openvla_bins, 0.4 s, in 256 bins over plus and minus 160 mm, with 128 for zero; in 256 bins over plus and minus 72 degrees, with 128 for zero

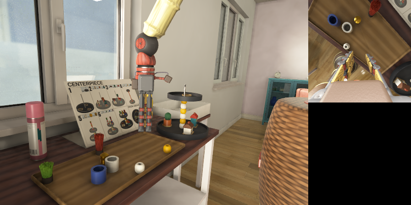R -36 77 683, -3 98 19, -12 -19 97, 43. Base. Camera 361, 4 -98 -19

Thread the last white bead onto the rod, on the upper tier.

120 185 86 128 132 129 83 128 128 128
